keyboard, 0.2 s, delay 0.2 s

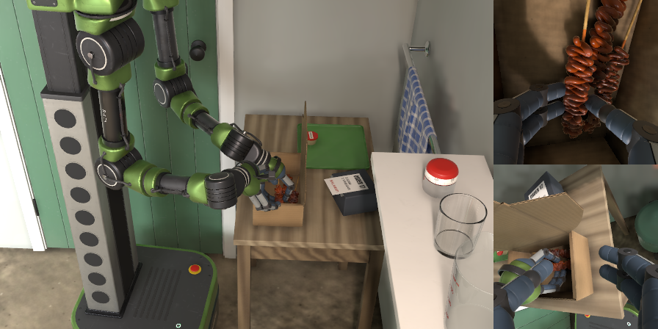R 73 1170 1380, 59 72 37, -4 48 -88, 50, tips 0 -34 146, 12 33 147, -12 33 147. L 99 1327 1536, 26 97 -1, 96 -26 -3, 20, tips 0 19 145, 12 -18 146, -12 -19 146. Base. Camera 1357, 0 61 79, 100 0 0

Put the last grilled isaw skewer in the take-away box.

L> z7 thumb 0 4 0 index 0 -4 0 middle 0 -4 0
